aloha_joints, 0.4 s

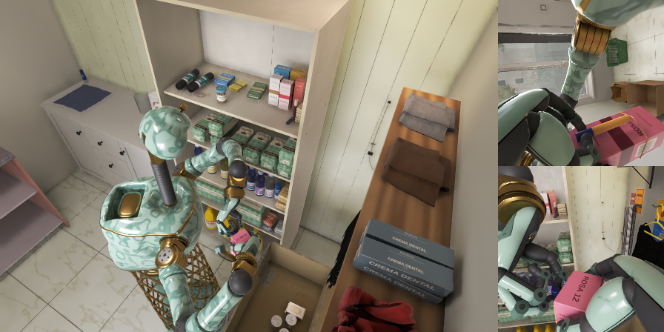R joints 110 72 117 96 -36 -87 30, 293 -171 1313, -43 62 -65, 82 57 0, 44, tips 12 11 105, 17 67 105, 3 67 106. L joints 129 5 101 78 144 59 102, 278 -157 1315, 41 -54 -74, 82 57 3, 1, tips 17 -28 90, 16 -46 92, 5 -38 52. Torso joints 790. Camera 299 -619 2098, 3 69 -72, 100 -4 1
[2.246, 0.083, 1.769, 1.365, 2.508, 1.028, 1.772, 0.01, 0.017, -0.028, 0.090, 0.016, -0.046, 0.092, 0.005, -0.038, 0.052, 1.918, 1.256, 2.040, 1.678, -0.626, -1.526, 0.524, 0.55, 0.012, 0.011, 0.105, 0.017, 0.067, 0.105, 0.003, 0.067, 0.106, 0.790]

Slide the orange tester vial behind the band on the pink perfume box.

[2.205, 0.114, 1.749, 1.466, 2.461, 0.902, 1.761, 0.00, 0.017, -0.032, 0.088, 0.016, -0.041, 0.089, 0.005, -0.038, 0.052, 1.919, 1.255, 2.040, 1.676, -0.626, -1.526, 0.524, 0.37, 0.015, 0.036, 0.100, 0.017, 0.051, 0.102, 0.003, 0.059, 0.104, 0.790]
